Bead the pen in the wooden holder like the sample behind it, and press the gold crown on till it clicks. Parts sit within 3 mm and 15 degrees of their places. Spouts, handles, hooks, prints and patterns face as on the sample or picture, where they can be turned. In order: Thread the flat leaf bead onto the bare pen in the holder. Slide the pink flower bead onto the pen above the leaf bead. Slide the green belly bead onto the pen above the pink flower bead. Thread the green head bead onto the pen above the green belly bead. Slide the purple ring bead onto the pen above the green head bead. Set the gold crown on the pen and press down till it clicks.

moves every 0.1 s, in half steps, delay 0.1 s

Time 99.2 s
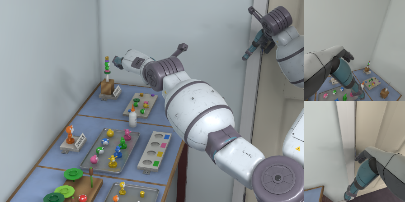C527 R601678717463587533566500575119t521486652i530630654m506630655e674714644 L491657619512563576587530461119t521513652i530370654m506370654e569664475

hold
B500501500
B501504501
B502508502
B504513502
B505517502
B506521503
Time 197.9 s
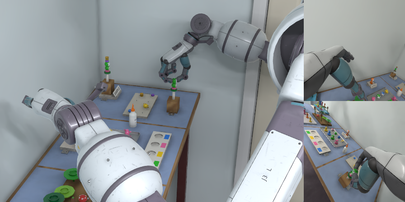C527 R522709710501600493403499475006t523538633i527573635m509556578e644674675 L438657548505563577590530469119t521513652i530370654m506370654e528663411

Rt500501500i500499500
Rt500499500i500501500
hold
Rt500499499i500501499
Rt500499500
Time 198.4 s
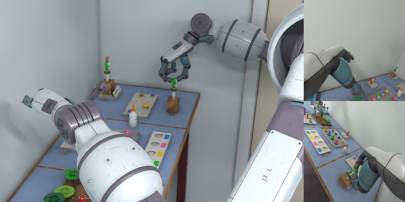C527 R522708710501600493403499475009t523537634i527575636m509556578e644674675 L438657548505563577590530469119t521513652i530370654m506370654e528663411

Rt500495500i500504499
Rt501492502i499510500m500499506
Rt501495500i499508500m500498509
Rt501500499m500498509
Rt500503499m500500507
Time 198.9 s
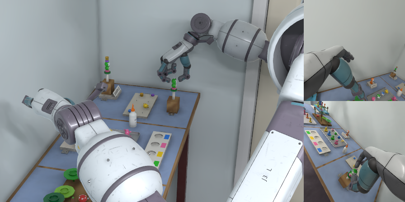C527 R522708710501600493403499475019t524530634i526583635m509555584e644674675 L438657548505563577590530469119t521513652i530370654m506370654e528663411

Rm500500506
Ri500499500
hold
R500494500
R500482500
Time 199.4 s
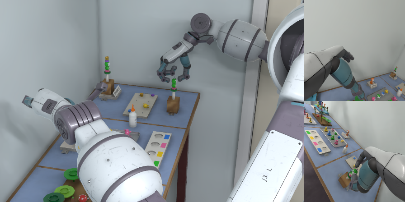C527 R522708710501600493403499475016t524532633i526584635m509554592e644674675 L438657548505563577590530469119t521513652i530370654m506370654e528663411

R497472504
R494470509
R489480518500504500500
R480496533500514500500
R472512542502524500500
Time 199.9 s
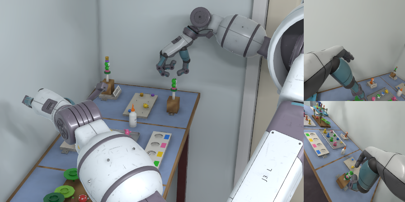C527 R520702712500600493403499476016t524533633i526583635m509554592e642672677 L438657548505563577590530469119t521513652i530370654m506370654e528663411

R472522544502532498500
R472526544504536499500
R474528542504538501500
R475532540504538501500
R475534540506536499500
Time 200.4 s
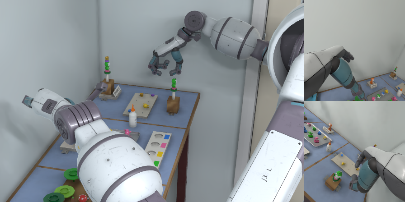C527 R513708723500600494400500504016t524533633i526583635m509554592e636674676 L438657548505563577590530469119t521513652i530370654m506370654e528663411

R475538540506536499500
R475542536506538501500
R478548535504538501500
R478550535506536499500
R480550531506532499500
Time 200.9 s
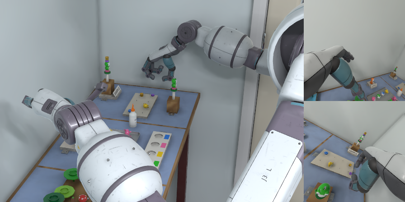C527 R507718733499600496407501537016t524533633i526583635m509554593e629679672 L438657548505564577590530469119t521513652i530370654m506370654e528663411

R484548522504528499500
R489540514504522501500
R492526509504514501500
R497516506504508501500
R498506502502504500500
